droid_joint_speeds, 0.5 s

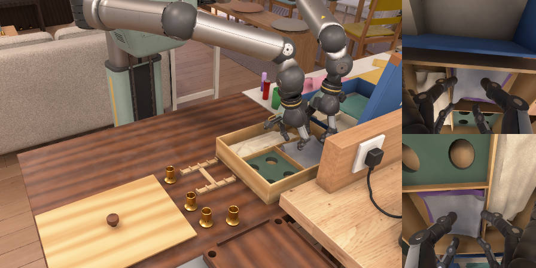R joints 96 -11 -120 49 -55 28 -13, 642 114 863, 4 23 -97, -99 15 -1, 40, tips 0 -30 145, 23 102 129, 0 28 147, -23 101 130. L joints 102 22 -126 63 -59 31 -53, 664 200 864, -2 -17 -99, 99 -16 0, 40, tips 0 30 145, 23 -102 129, 0 -28 147, -23 -99 133. Torso joints 698. Base. Camera 1165 -716 1505, -63 54 -55, 65 76 0

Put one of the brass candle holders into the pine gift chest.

[0.01, 0.04, 0.03, 0.07, 0.00, -0.03, 0.02, 0.68, 0.000, 0.000, 0.000, 0.000, 0.000, 0.000, 0.000, 0.000, 0.000, 0.000, 0.003, -0.002, 0.02, 0.02, 0.01, 0.06, -0.01, -0.04, 0.03, 0.68, 0.000, 0.000, 0.000, 0.000, 0.000, 0.000, 0.000, 0.000, 0.000, 0.000, 0.002, 0.002, 0.000, 0.000, 0.000, 0.000]
